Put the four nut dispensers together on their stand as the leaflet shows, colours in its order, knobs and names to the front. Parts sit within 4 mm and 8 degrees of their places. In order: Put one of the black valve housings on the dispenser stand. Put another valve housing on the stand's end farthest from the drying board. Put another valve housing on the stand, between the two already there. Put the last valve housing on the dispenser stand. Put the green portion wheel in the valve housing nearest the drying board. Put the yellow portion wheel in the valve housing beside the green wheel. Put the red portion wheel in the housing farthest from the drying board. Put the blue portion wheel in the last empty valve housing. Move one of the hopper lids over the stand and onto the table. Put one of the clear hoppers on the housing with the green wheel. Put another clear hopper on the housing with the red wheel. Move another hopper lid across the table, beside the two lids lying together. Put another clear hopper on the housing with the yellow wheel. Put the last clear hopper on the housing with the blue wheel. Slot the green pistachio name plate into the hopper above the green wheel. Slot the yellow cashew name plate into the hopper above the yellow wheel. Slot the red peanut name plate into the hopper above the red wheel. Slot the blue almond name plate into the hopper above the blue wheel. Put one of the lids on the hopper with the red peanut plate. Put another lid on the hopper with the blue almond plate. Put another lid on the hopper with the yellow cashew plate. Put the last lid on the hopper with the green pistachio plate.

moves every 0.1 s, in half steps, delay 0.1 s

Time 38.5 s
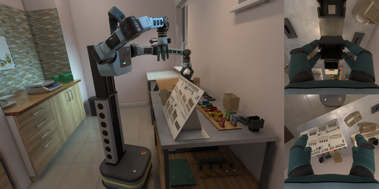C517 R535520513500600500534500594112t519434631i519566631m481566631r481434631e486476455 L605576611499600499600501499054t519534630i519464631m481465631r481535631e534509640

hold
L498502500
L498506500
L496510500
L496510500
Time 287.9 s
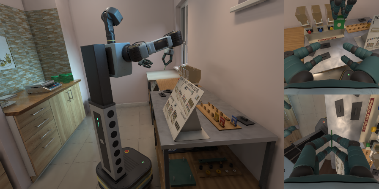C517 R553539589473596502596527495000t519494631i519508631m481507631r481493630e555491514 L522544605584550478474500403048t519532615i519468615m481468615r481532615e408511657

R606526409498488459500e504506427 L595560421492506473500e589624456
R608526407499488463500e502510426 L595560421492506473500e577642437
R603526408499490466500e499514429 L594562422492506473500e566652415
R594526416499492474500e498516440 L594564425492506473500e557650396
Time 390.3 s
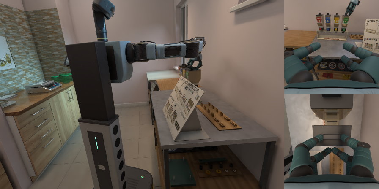C517 R604550559499594535600501500040t519472631i519529631m481508626r481492625e567507472 L469561594599514505505500400048t519532615i519468615m481468615r481532615e351516569

Rt500490500i500510500m500519504r500481504
Rt500493500i500507500m500520504r500479505
Rt500498500i500501500m500518503r500481504
Rm500511502r500488502
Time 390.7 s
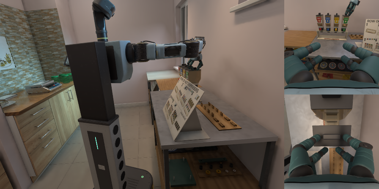C517 R604550559499594535600501500056t519464631i519536631m481522629r481479629e567507473 L469560594599514505505500400048t519532615i519468615m481468615r481532615e351516569

R497492497t500502500m500506501
R497480497m500504501
R494462492
R490442481
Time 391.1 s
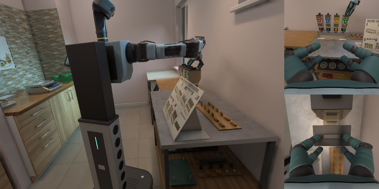C517 R604549559499594535600501500053t519465631i519535631m481532631r481467631e567507473 L469560594599514505505500400048t519532615i519468615m481468615r481532615e351516569

R478438454m500501500r500499501
R465450420
R455470393r500499500
R452486383
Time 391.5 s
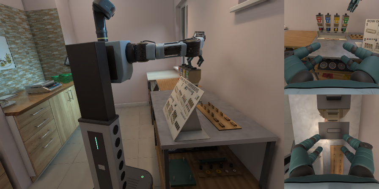C517 R602540553500594535600500500053t519466631i519535631m481534631r481466631e567505466 L469561595599514505505500400048t519532615i519468615m481468615r481532615e351516569

R459496396
R468506423e480502425
R478508454e486504455
R487506476e494504481
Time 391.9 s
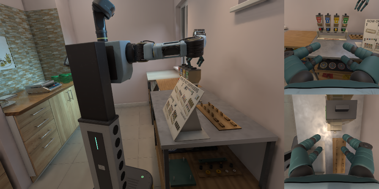C517 R595539536500593536600500500053t519466631i519534631m481534631r481466631e564505448 L469560594599514505505500400048t519532615i519468615m481468615r481532615e351516569

Re498502493
hold
hold
hold
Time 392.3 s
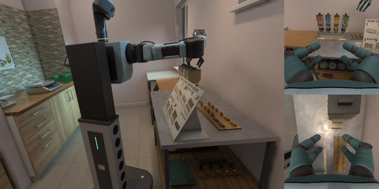C517 R594540533500594535600500500053t519466631i519534631m481534631r481466631e563505445 L469560594599514505505500400048t519532615i519468615m481468615r481532615e350517569

hold
hold
hold
hold
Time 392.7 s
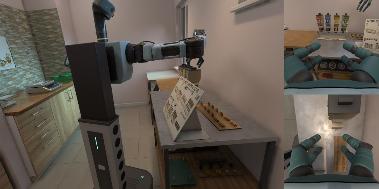C517 R594540533499594535600501500053t519466631i519534631m481534631r481466631e563505446 L469560594599514505505500400048t519532615i519468615m481468615r481532615e350517569

hold
hold
hold
hold
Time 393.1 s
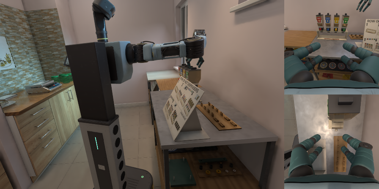C517 R594540533499594535600501500053t519466631i519534631m481534631r481466631e563505446 L469560594599514505505500400048t519532615i519468615m481468615r481532615e350517569

done
